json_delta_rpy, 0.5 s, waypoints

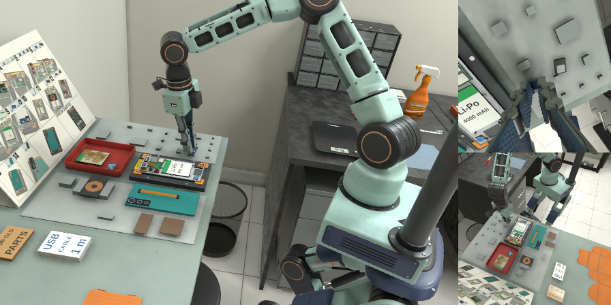R 518 54 858, -13 -13 -98, 14 -98 11, 11. Base. Camera 51 847 1444, 33 -77 -55, -88 -46 11

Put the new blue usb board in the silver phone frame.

{"arm": {"position": {"x": -3.3, "y": -1.2, "z": -5.2}}, "base": {"forward": -0.2, "left": 0.0, "turn_left": 0.0}}
